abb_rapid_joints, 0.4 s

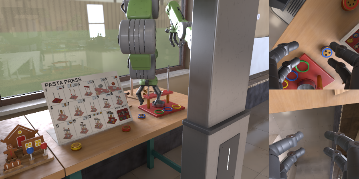R joints 28 28 65 31 96 157 80, 533 -512 378, -2 -27 -96, 100 -8 0, 39, tips 18 -28 147, 18 27 147, -18 27 146, -18 -27 146. L joints -45 -50 87 61 43 -123 -52, 296 -20 122, -2 1 -100, 76 65 -1, 58, tips 19 37 147, 18 -37 146, -18 -37 147, -18 37 147. Torso joints 822. Base. Camera -515 693 509, 76 -58 -28, -61 -79 -2
T_ROB_R: MoveAbsJ [28.5,27.7,65.0,31.0,96.0,157.5,80.1], vmax, fine, tool0;
T_ROB_R: g_MoveTo 39.0;
T_ROB_R: Set_thumb [18.4,-27.6,146.7];
T_ROB_R: Set_index [18.4,27.4,146.8];
T_ROB_R: Set_middle [-18.4,26.9,146.3];
T_ROB_R: Set_ring [-18.4,-27.0,146.5];
T_ROB_L: MoveAbsJ [-45.2,-49.8,87.2,60.5,42.9,-123.0,-51.7], vmax, fine, tool0;
T_ROB_L: g_MoveTo 57.9;
T_ROB_L: Set_thumb [18.9,36.7,146.9];
T_ROB_L: Set_index [18.4,-37.3,146.1];
T_ROB_L: Set_middle [-18.4,-37.2,146.8];
T_ROB_L: Set_ring [-18.4,36.8,146.9];
Set_torso [821.6];
Set_base [0.0,0.0,0.0];

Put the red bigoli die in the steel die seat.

T_ROB_R: MoveAbsJ [28.5,27.7,64.8,31.2,96.0,157.4,80.2], vmax, fine, tool0;
T_ROB_R: g_MoveTo 38.8;
T_ROB_R: Set_thumb [18.4,-27.5,146.8];
T_ROB_R: Set_index [18.4,27.3,146.8];
T_ROB_R: Set_middle [-18.4,27.3,147.1];
T_ROB_R: Set_ring [-18.4,-26.6,146.6];
T_ROB_L: MoveAbsJ [-25.8,-61.8,77.8,76.5,37.1,-113.3,-76.1], vmax, fine, tool0;
T_ROB_L: g_MoveTo 58.6;
T_ROB_L: Set_index [18.4,-38.5,146.2];
T_ROB_L: Set_middle [-18.4,-37.6,146.8];
T_ROB_L: Set_ring [-18.4,36.8,147.0];
Set_base [-0.1,0.0,0.0];
